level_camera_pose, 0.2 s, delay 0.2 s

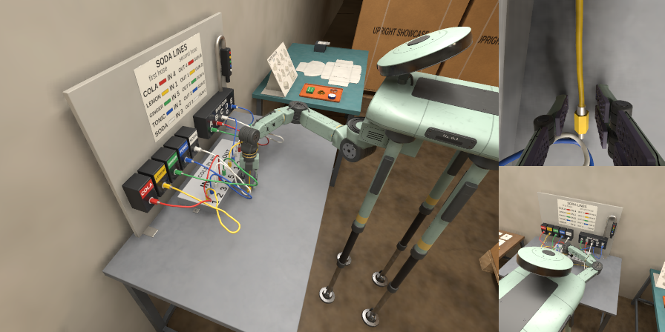R -8 891 885, 0 99 -16, 100 0 -5, 32. Base. Camera 915, -1 66 75, 100 1 0
R498723471500599484600500495032 B500500500

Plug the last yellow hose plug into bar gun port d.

R498724468499599484600500495032
